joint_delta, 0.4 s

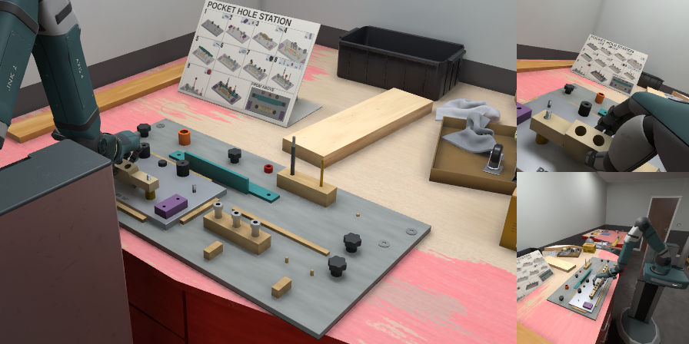R joints 65 35 133 -44 29, 304 -459 83, 42 -22 -88, 3 -97 25, 23, tips 15 27 124, 23 66 125, 6 66 125. Torso joints 753. Base. Camera -711 292 779, 55 -67 -50, -77 -64 1

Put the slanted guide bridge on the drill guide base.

R500500502499500521t500489500i500511500m500511500 B500500500
